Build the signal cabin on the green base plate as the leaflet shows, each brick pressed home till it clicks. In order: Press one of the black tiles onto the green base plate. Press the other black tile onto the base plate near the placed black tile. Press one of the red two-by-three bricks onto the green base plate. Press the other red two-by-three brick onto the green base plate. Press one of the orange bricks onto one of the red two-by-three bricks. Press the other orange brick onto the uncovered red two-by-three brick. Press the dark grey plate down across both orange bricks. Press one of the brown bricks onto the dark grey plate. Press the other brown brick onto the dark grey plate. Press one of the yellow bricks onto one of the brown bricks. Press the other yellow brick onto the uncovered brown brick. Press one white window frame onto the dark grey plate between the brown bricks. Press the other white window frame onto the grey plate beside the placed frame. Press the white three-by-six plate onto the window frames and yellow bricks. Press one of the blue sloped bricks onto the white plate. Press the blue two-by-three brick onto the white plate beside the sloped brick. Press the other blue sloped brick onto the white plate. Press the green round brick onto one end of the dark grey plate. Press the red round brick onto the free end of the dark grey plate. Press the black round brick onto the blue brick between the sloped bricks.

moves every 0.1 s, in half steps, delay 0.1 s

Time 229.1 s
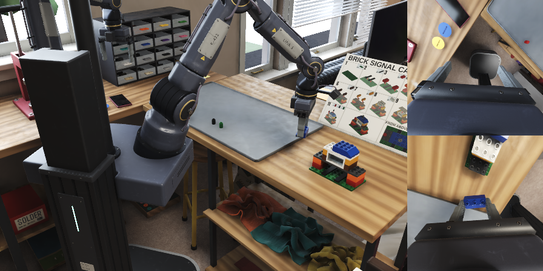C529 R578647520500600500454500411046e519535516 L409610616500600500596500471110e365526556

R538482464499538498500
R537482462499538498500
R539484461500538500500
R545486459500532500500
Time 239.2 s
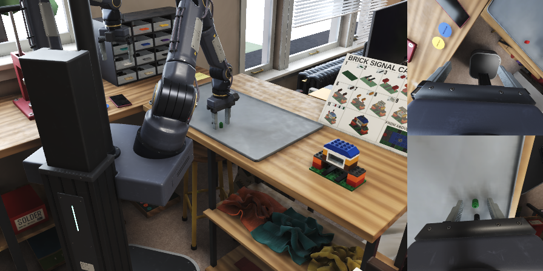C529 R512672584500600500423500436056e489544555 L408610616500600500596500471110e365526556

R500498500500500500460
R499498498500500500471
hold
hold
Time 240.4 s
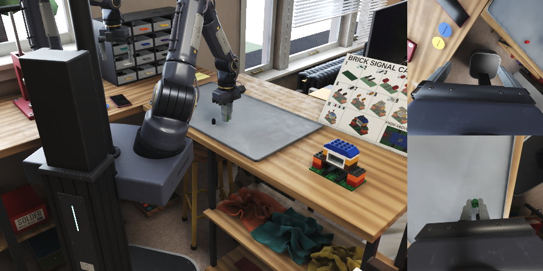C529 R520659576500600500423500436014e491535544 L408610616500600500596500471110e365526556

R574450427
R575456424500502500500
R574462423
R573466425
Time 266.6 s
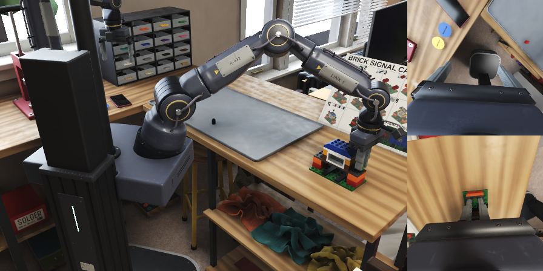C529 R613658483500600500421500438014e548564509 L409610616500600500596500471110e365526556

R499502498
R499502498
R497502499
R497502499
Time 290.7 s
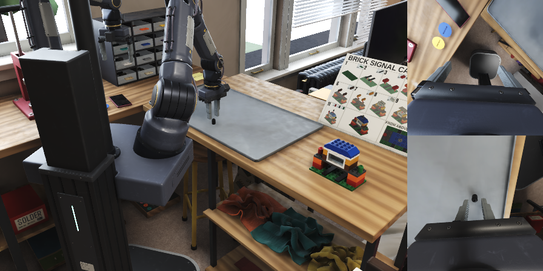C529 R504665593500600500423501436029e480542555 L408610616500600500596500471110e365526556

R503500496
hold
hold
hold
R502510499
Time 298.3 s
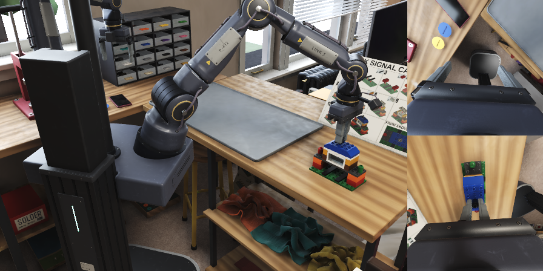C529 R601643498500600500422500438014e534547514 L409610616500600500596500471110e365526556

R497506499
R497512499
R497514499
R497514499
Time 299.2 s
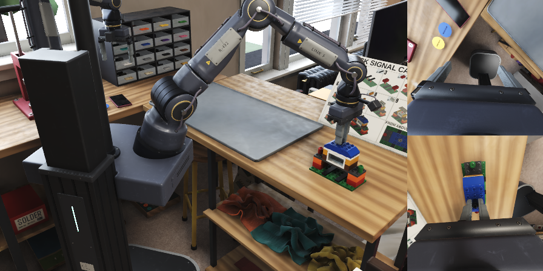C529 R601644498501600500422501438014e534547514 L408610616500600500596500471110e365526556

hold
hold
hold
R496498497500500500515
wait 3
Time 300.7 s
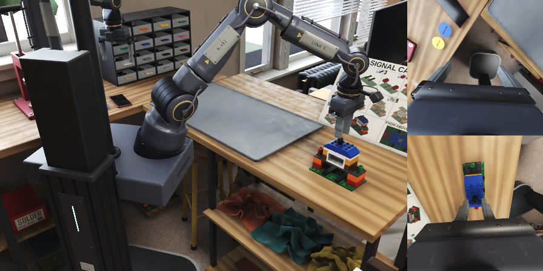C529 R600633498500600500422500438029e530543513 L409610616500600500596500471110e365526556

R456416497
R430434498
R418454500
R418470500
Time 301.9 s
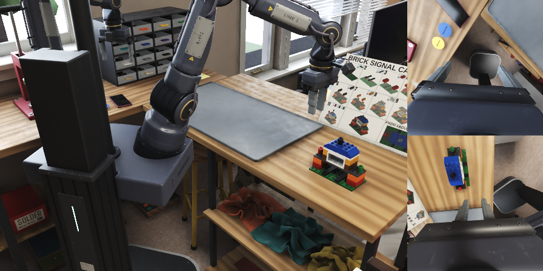C529 R579617498500600500422500438029e507527497 L409610616500600500596500471110e365526556

hold
hold
hold
hold
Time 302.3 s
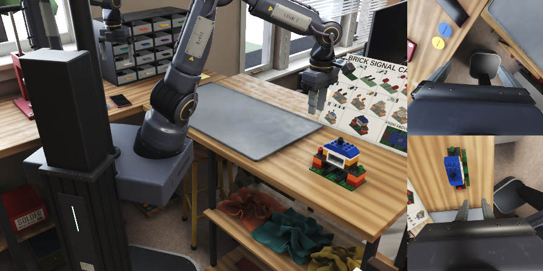C529 R579617498500600500422500438029e507527497 L409610616500600500596500471110e365526556

hold
hold
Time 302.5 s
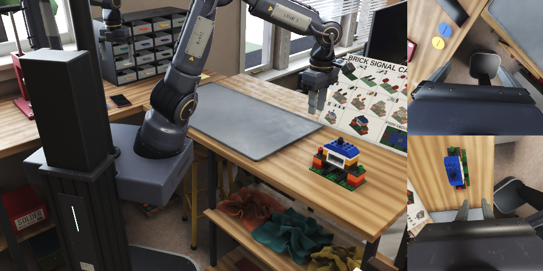C529 R579617498500600500422500438029e507527497 L409610616500600500596500471110e365526556

hold
hold
hold
hold
R496498497
done
